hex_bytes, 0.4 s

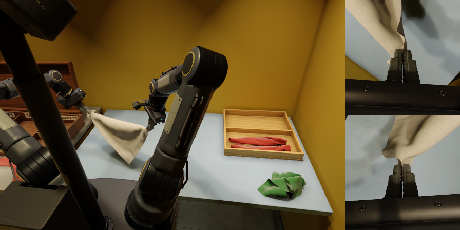R -137 588 789, -30 94 18, -46 -31 83, 2. L -474 589 941, 47 88 4, -88 47 -8, 2. Base. Camera 1634, -4 56 83, 100 7 0

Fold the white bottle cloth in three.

7D77EB890800800800FFF7EC82D8867F77EB809FFF800800800
